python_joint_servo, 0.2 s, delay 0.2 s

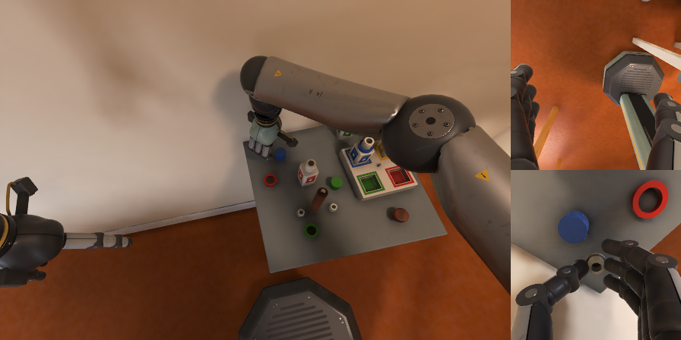R joints 92 -6 -115 42 -73 20 9, 656 -13 58, 1 1 -100, -66 75 0, 15, tips 0 -17 144, 23 15 146, 0 16 146, -23 15 146. L joints -10 132 15 123 -65 34 -130, 411 382 277, 0 0 -100, 0 -100 0, 126, tips 0 76 145, 23 -74 147, 0 -74 147, -23 -74 147. Torso joints 692. Base. Camera 295 65 707, 41 -4 -91, -22 -97 -6
right.servo_j([1.611, -0.098, -2.005, 0.737, -1.277, 0.345, 0.154])
right.gripper.move(0.015)
right.move_thumb(0.000, -0.017, 0.144)
right.move_index(0.023, 0.015, 0.146)
right.move_middle(0.000, 0.016, 0.146)
right.move_ring(-0.023, 0.015, 0.146)
left.servo_j([-0.172, 2.300, 0.257, 2.155, -1.141, 0.592, -2.261])
left.gripper.move(0.126)
left.move_thumb(0.000, 0.076, 0.145)
left.move_index(0.023, -0.074, 0.147)
left.move_middle(0.000, -0.074, 0.147)
left.move_ring(-0.023, -0.074, 0.147)
torso.move(0.692)
base.move(0.000, 0.000, 0.000)

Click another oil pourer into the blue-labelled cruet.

right.servo_j([1.805, 0.235, -2.027, 1.256, -1.241, 0.337, 0.301])
right.gripper.move(0.001)
right.move_thumb(0.000, -0.010, 0.142)
right.move_index(0.023, 0.012, 0.145)
right.move_middle(0.000, 0.010, 0.144)
right.move_ring(-0.023, 0.011, 0.145)
left.servo_j([-0.170, 2.298, 0.255, 2.154, -1.142, 0.592, -2.264])
